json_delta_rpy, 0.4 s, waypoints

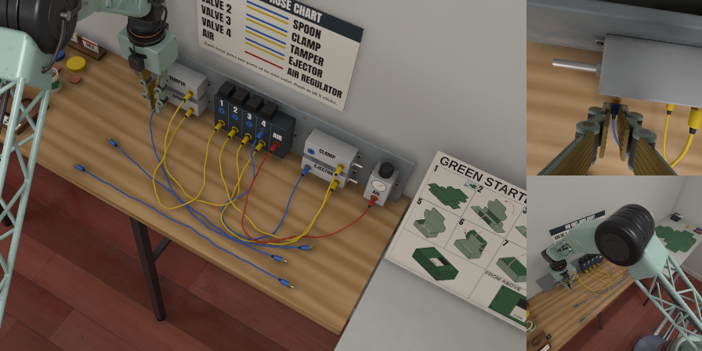R 904 168 911, 0 0 -100, -10 -100 0, 11. Base. Camera 33 -484 2098, 54 20 -82, 42 -91 5

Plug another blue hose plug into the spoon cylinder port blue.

{"arm": {"position": {"x": 8.7, "y": -1.2, "z": 0.9}, "rotation": {"roll": 0.2, "pitch": 2.5, "yaw": 0.0}, "grip": 0.00}, "base": {"forward": 0.1, "left": 0.5, "turn_left": 0.0}}
